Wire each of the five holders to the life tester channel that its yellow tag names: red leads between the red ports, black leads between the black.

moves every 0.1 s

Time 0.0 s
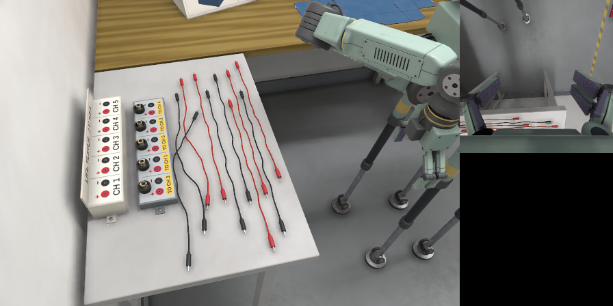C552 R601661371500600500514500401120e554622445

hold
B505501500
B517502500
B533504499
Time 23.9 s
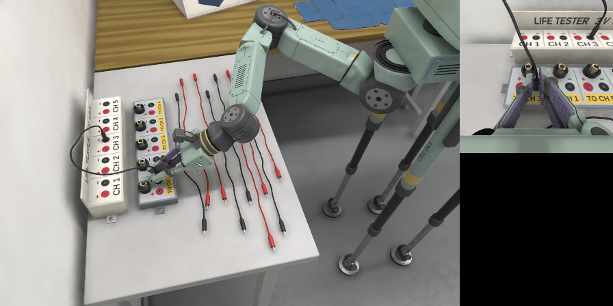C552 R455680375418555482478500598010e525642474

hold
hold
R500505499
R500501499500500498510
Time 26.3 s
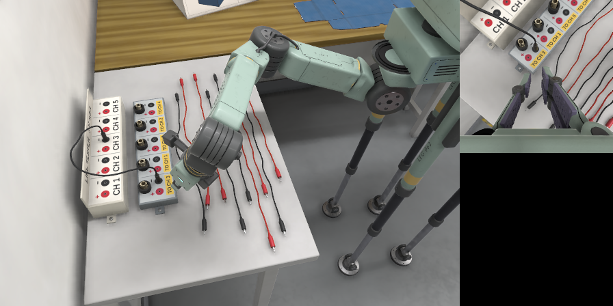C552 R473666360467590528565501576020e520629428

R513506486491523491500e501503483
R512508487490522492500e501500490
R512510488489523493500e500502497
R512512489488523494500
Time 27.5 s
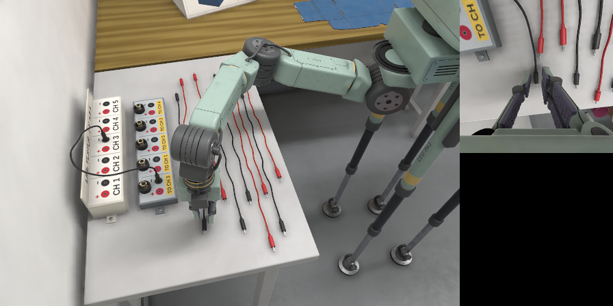C552 R485682350500600500600500506020e517639432

hold
R500500500
R500501500
R500505500
R500510501500499500500
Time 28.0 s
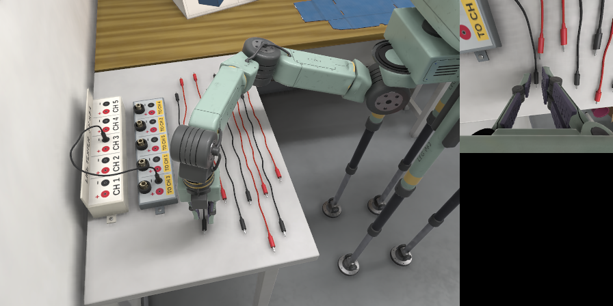C552 R484683350500600500600500506020e517639432

R499514501
R499515500500499500500
R500513500
R501508500
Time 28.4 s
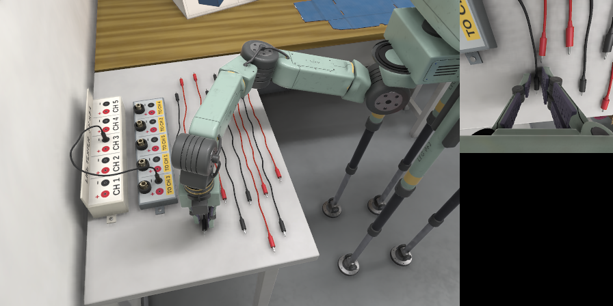C552 R484689350500600500600500507020e516642433

hold
hold
R500501500500500500490
hold
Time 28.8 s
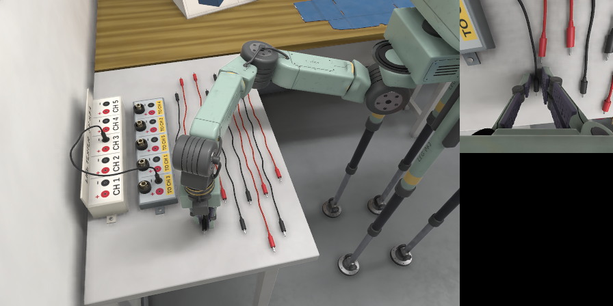C552 R484689350500600500600500507019e516642434

hold
R499500500500500500495
hold
hold
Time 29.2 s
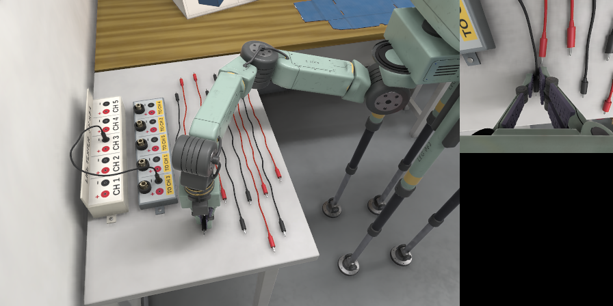C552 R484690350500600500600500507010e516642434

R501500500500500500497
hold
R500500500
hold
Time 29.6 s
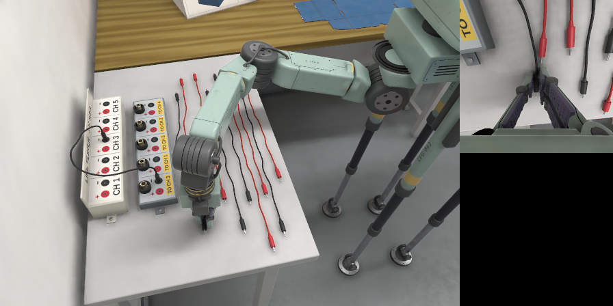C552 R484690350500600500600500507010e516642434

R500497499
R500493500500499500500
R499485500502496500500
R497476502505492500500
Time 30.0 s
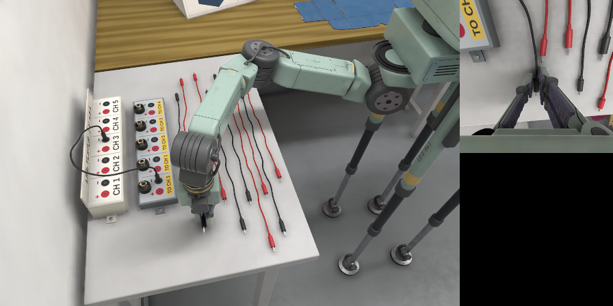C552 R484685350500600502599500511010e516640432

R495466503508487501500
R492459505510483503500
R487457508512480504500
R482460511513479505500
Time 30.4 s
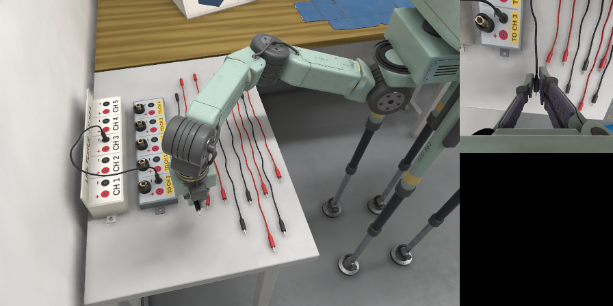C552 R480668353493598516593500536010e520631424

R478465513513478506500
R476470515513478507500
R473476517512479508500
R470481518511479509500
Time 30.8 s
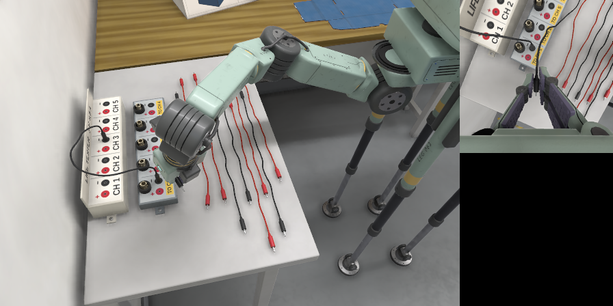C552 R469656359476593529577500564010e524623419

R468485519510478510500
R467489519509478511500
R467494518508479511500
R466498518508478512500e498498530
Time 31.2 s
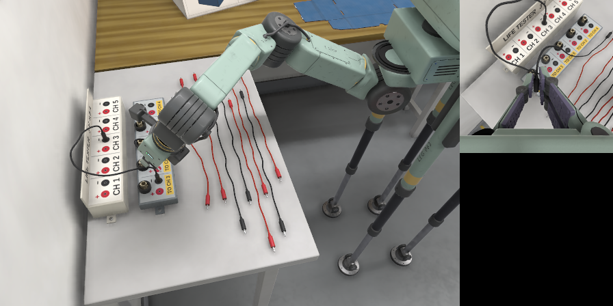C552 R455652367453583529553500585010e525619426

R468502515507478512500e494509534
R468505514506478512500e490520537
R469509511504479513500e490525538
R472512508503479513500e493525539
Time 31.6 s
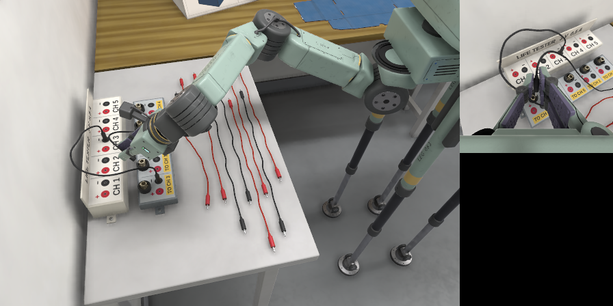C552 R441655373431570517524500597010e521626441

R475515503502478514500e494529538
R477517500501478514500e497528538
R480520495500479513500
R482520492499480513500
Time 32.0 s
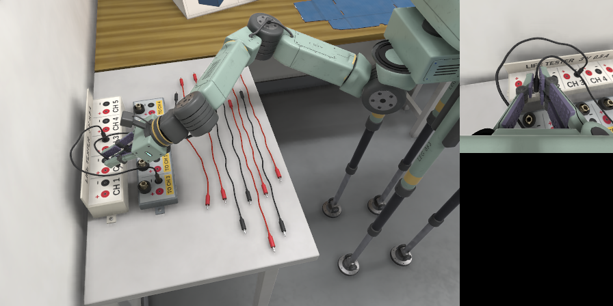C552 R432662372417555494493500600010e520637456

R483518490498484510500e501515518
R482516491499489507500e500509507
R482510492499494504500
R483507494
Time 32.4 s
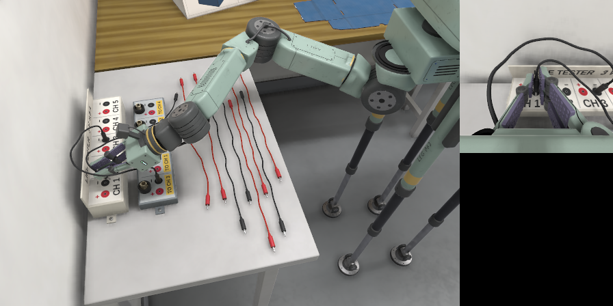C552 R424667368414547481479500598010e520642460

R487503497
R491502499
R496500499
hold
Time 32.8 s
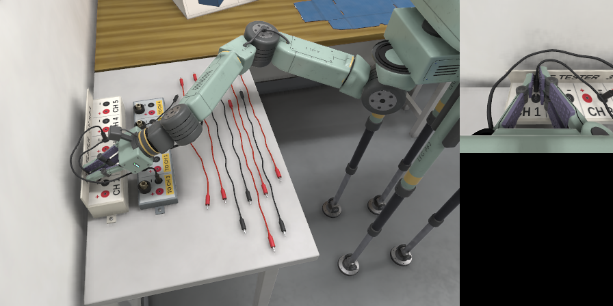C552 R421668367414547481479500598010e519644457

hold
hold
hold
R500502501500499500500
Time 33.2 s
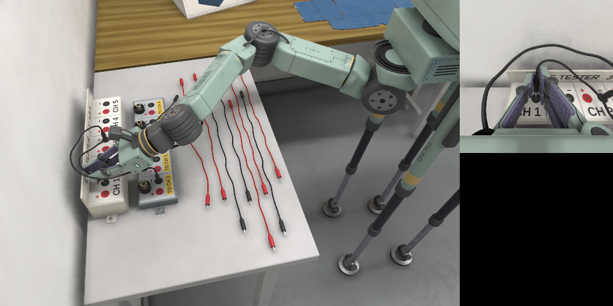C552 R421668367414547481479500598010e519643457

R501504501
R501506501
R502506500
R502505500
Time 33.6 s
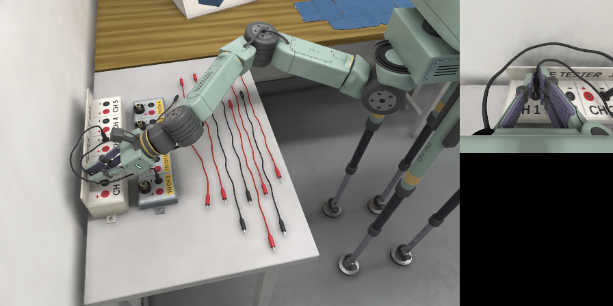C552 R422670368414547481478500598010e519645458

R502503500
R503502500500500500500
R505502500
R507501501
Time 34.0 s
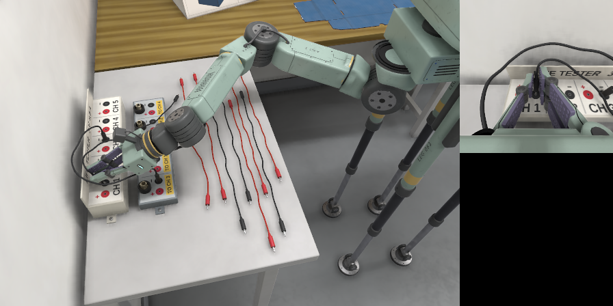C552 R423670368413546481478500598010e519645459

R508500501
R508500501
R507500501500500499495
R504502500
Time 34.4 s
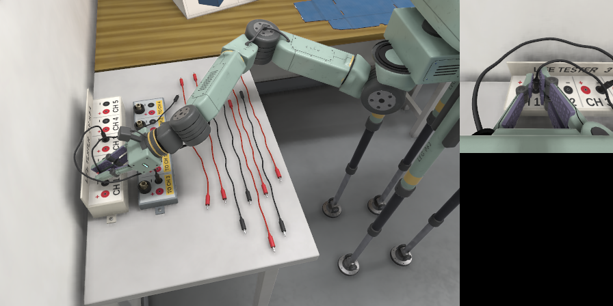C552 R426670369414546481478500598010e519644461

R501504499
hold
hold
hold
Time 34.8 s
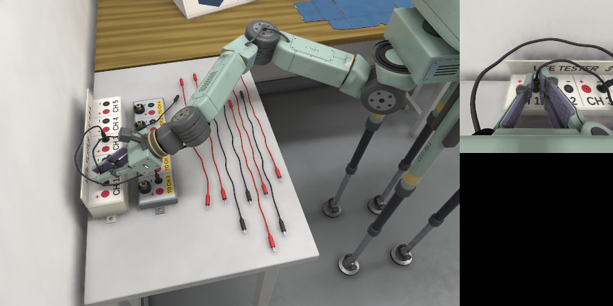C552 R426670368414547481478500598010e519645461

hold
hold
R500504499
R499508499
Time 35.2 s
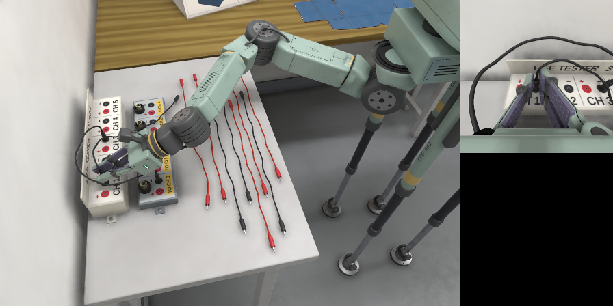C552 R426671368414547481478500598010e519645461

R499511499
R499512499
hold
R499510499
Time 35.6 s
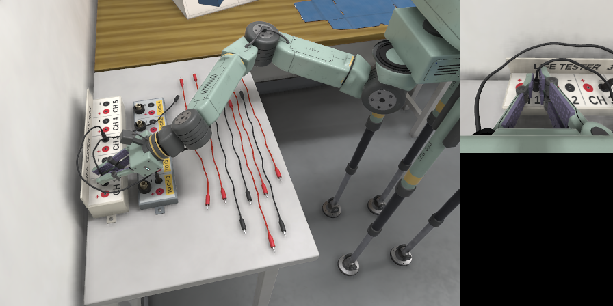C552 R426672368413546481478500598010e519646461

hold
hold
R499505500
R499501500500500498510
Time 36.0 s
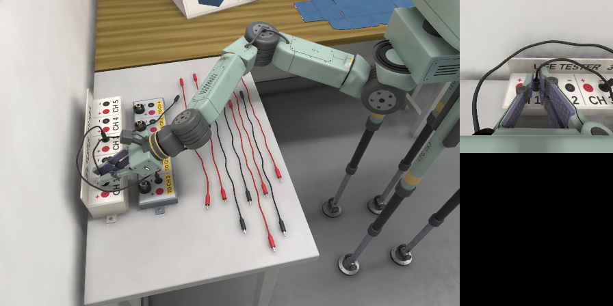C552 R425672368413546481478500598010e519646461

R499500500500500499507
hold
R500499500
hold
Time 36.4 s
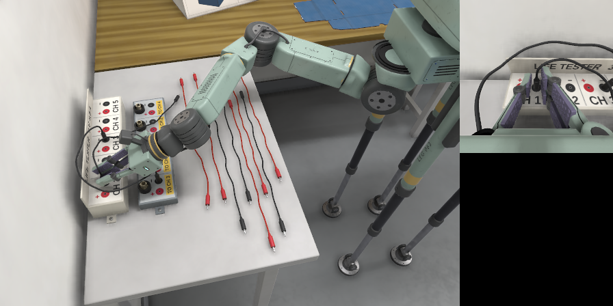C552 R425672368414547481478500598017e519646461

R502497501
R505494502500500499503
R509488507500498497500
R512484514501497494500
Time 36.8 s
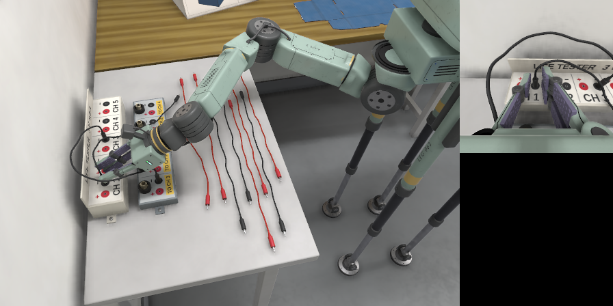C552 R428669370415549479476500597020e520644463

R513481527503495489500
R515479536504492485500
R516482546505490482500
R516486553506489481500
